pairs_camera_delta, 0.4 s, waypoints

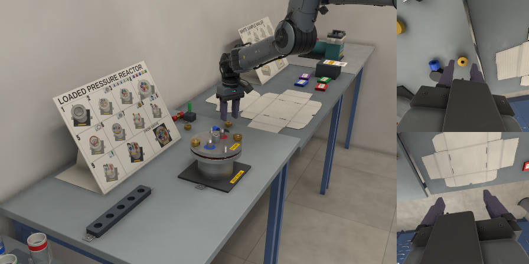R 397 -358 1716, -1 90 43, 46 -38 80, 94. L 116 -61 1630, -1 90 43, 86 -21 47, 40. Base. Camera 1510, 1 -90 -43

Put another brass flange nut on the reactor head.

R: position x=-1 y=+0 z=+0 | L: position x=-1 y=+25 z=+12 rotation rx=+0.0 ry=+0.0 rz=-0.1 | base forward=+0 left=+0 turn_left=+0.0
